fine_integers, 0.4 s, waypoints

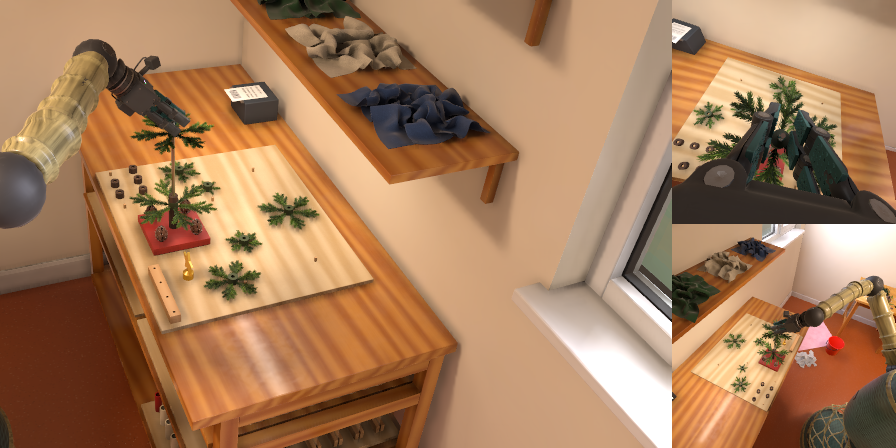R 733 100 1153, 68 19 -71, 27 -96 0, 22. Camera 699 -1456 2084, 21 77 -61, 98 -18 12
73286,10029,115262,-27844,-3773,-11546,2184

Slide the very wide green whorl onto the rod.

73199,9950,103519,-27812,-3885,-11506,0
